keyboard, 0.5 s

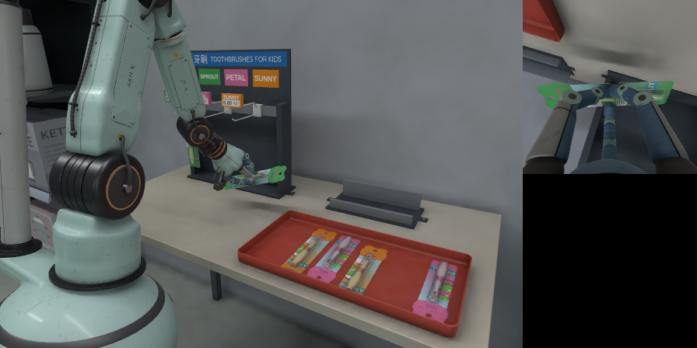R -49 382 1003, 49 73 47, -63 -8 77, 13, tips 0 -10 146, 7 2 146, -23 13 147. Base. Camera 493, -1 34 94, 100 3 0

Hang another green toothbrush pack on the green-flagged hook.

> a109 r10 w65 k4 q24 l25 x13
